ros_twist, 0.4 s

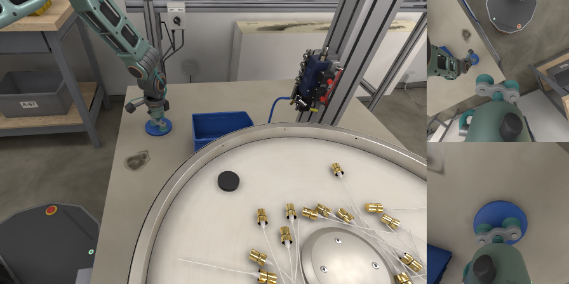R 566 -215 7, 1 0 -100, 3 100 0, 40. L 457 -35 445, 0 0 -100, 0 100 0, 40. Camera 136 -751 594, 59 40 -70, 60 -80 4

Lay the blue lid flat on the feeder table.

right_twist: {linear: {x: 0.000, y: -0.003, z: 0.031}, angular: {x: -0.01, y: -0.01, z: 0.02}}
right_gripper: {position: 0.040}
left_twist: {linear: {x: 0.000, y: 0.000, z: 0.000}, angular: {x: 0.00, y: 0.00, z: 0.00}}
left_gripper: {position: 0.040}
